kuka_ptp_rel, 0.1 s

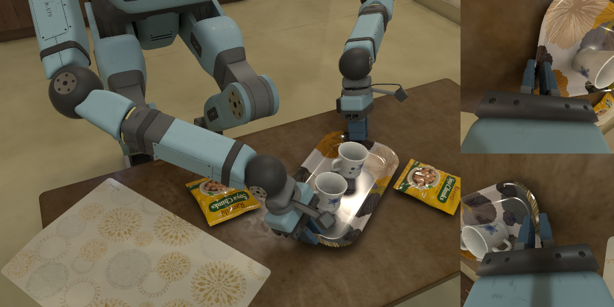R joints 58 6 -71 53 -114 50 -168, 756 37 28, 29 47 -83, 51 -81 -28, 13. L joints 26 50 -49 111 33 -70 85, 542 308 26, 43 -4 -90, 51 -81 28, 13. Torso joints 16. Camera 1160 -309 699, -68 29 -67, 40 92 0

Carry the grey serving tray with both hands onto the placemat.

R: PTP_REL {A1 0.08, A2 0.10, A3 -0.01, A4 0.23, A5 -0.03, A6 0.11, A7 0.17}
R: GRIP(0.3)
L: PTP_REL {A1 0.04, A2 0.04, A3 0.04, A4 0.11, A5 0.06, A6 -0.10, A7 0.01}
L: GRIP(0.1)
